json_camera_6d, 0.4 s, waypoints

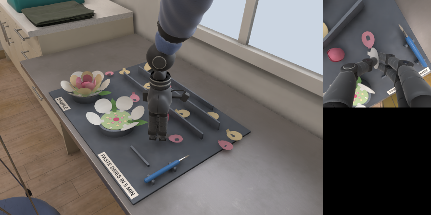R -9 81 852, -2 81 58, -10 58 -81, 0, tips 0 -10 177, 15 10 179, -15 11 179. Base. Camera 634, 3 -80 -60
{"arm": {"position": [-0.009, 0.081, 0.852], "rotation": [0.995, 0.076, -0.064, -0.096, 0.576, -0.812], "gripper": 0.000, "thumb": [0.000, -0.010, 0.177], "index": [0.015, 0.010, 0.179], "middle": [-0.015, 0.011, 0.179]}, "base": [0.000, 0.000, 0.000]}

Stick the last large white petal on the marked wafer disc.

{"arm": {"position": [-0.009, 0.072, 0.845], "rotation": [0.995, 0.076, -0.064, -0.096, 0.575, -0.812], "gripper": 0.000, "thumb": [0.000, -0.005, 0.174], "index": [0.015, 0.006, 0.177], "middle": [-0.015, 0.007, 0.177]}, "base": [0.000, 0.000, 0.000]}
